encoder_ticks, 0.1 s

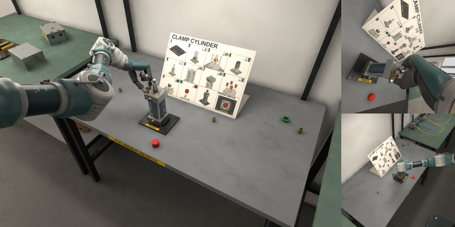R joints 54 0 -60 49 -2 -90 52, 665 -64 193, -16 -49 -86, 95 -32 1, 2, tips 15 34 124, 16 58 124, 7 45 63, -10 42 56, -22 42 51. Torso joints 899. Base. Camera 56 -583 771, 61 42 -67, 52 -85 -6
2665,2044,1363,2604,2023,1026,2634,2,15,34,124,16,58,124,7,45,63,-10,42,56,-22,42,51,899,0,0,2048

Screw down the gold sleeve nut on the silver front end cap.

2633,2119,1340,2739,2040,1079,2539,0,15,33,124,16,58,123,7,45,63,-10,41,56,-21,42,51,899,0,0,2048
